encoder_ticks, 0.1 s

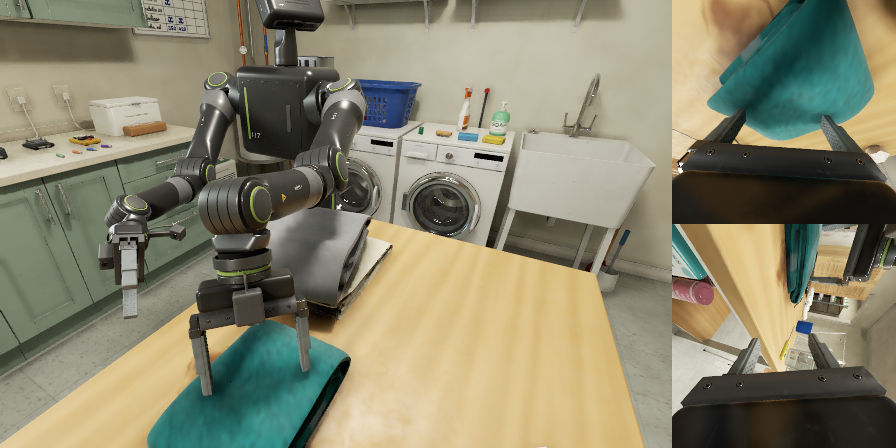R joints 56 -14 43 49 -39 23, 746 168 64, 56 77 -30, -1 37 93, 69. L joints 67 28 33 7 -85 36, 757 448 70, 26 27 -93, -71 70 0, 109. Torso joints 659. Camera 962 664 427, -78 -41 -46, -47 88 2
2684,1885,2541,2603,1607,2306,69,2809,2366,2425,2123,1079,2455,109,659

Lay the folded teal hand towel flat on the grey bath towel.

2687,1885,2535,2606,1609,2304,69,2818,2330,2416,2138,1043,2478,110,659
